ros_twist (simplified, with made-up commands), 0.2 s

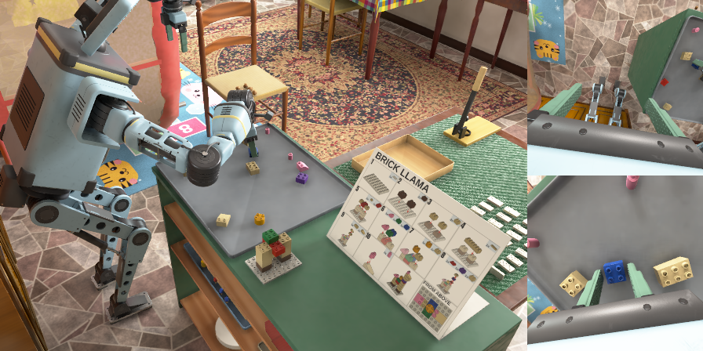R 521 -353 28, 18 -7 -98, -37 -93 0, 43. L 432 17 317, 0 0 -100, 0 -100 0, 110. Base. Camera -220 -1573 1036, 43 66 -62, 84 -54 0

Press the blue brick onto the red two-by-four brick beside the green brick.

right_twist: {linear: {x: 0.000, y: 0.001, z: -0.006}, angular: {x: 0.00, y: 0.00, z: 0.00}}
right_gripper: {position: 0.043}
left_twist: {linear: {x: 0.000, y: 0.000, z: 0.000}, angular: {x: 0.00, y: 0.00, z: 0.00}}
left_gripper: {position: 0.110}
cmd_vel: {linear: {x: 0.000, y: 0.000}, angular: {z: 0.00}}
